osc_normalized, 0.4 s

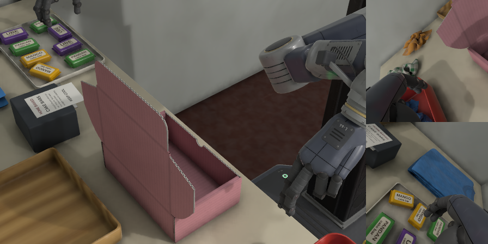R 479 -552 115, 0 0 -100, 100 5 0, 73, tips 15 3 125, 23 90 125, 6 91 125, -10 40 66, -21 39 60. L 460 279 183, 0 0 -100, -100 0 0, 96, tips 15 12 123, 23 -106 124, 6 -106 125, -10 -40 66, -22 -39 60. Base. Camera 979 612 846, -45 -59 -67, -79 61 0

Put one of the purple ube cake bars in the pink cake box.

[0.005, -0.030, -0.024, 0.000, 0.000, 0.000, -0.52, 0.000, 0.000, 0.000, 0.000, 0.000, 0.000, 0.000, 0.000, 0.000, 0.000, 0.000, 0.000, 0.000, 0.000, 0.000, 0.000, 0.000, 0.000, 0.000, 0.000, 0.000, -1.00, 0.000, 0.000, 0.000, 0.000, 0.000, 0.000, 0.000, 0.000, 0.000, 0.000, 0.000, 0.000, 0.000, 0.000, 0.000, 0.000, 0.000, 0.000]
